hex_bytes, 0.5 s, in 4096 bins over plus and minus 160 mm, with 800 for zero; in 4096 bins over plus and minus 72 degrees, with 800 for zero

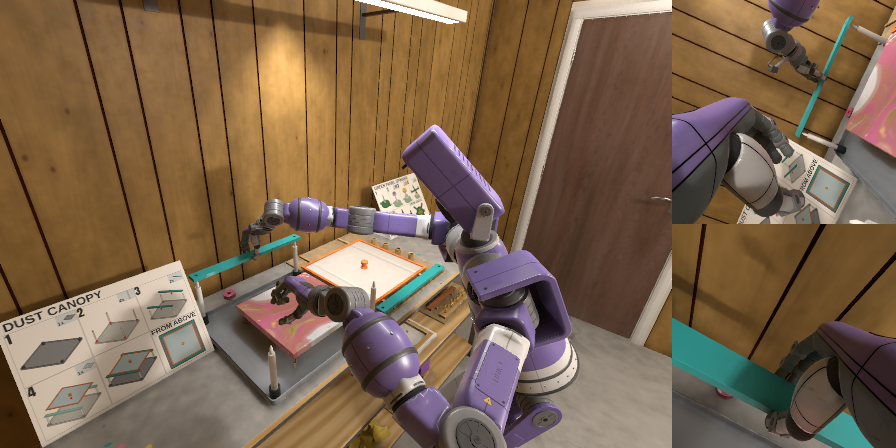R -304 587 1064, -11 99 -3, -71 -6 70, 34, tips 14 23 124, 24 72 125, 6 72 125, -10 43 56. L -128 509 646, -66 74 11, 35 43 -83, 38, tips 15 -20 125, 24 -73 126, 7 -73 125, -10 -40 66. Base. Camera 1644, 0 40 92, 100 -1 0

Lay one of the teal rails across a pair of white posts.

7EA7F68EE800800800CAE8008008008008008008008008008008008008008008008008008009A8800800800800800800800800800800800800800800800
